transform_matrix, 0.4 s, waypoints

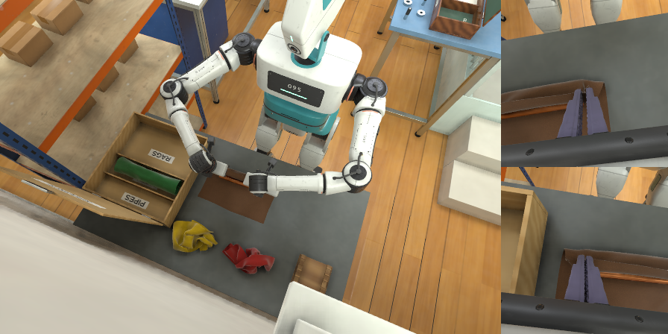R 419 -183 856, -35 -2 -94, -7 100 0, 2. L 405 24 855, -34 -2 -94, -6 100 0, 8. Base. Camera 798 171 1983, -36 -20 -91, -44 90 -2
right matrix: -0.935 -0.068 -0.348 0.419 -0.063 0.998 -0.025 -0.183 0.349 -0.001 -0.937 0.856; gripper: 0.002
left matrix: -0.938 -0.062 -0.342 0.405 -0.058 0.998 -0.023 0.024 0.343 -0.002 -0.939 0.855; gripper: 0.008
base: 0.000 0.000 0.000

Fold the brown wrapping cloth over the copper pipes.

right matrix: -0.906 -0.070 -0.417 0.425 -0.062 0.998 -0.033 -0.182 0.419 -0.004 -0.908 0.842; gripper: 0.000
left matrix: -0.906 -0.063 -0.418 0.411 -0.058 0.998 -0.024 0.025 0.419 0.002 -0.908 0.841; gripper: 0.007
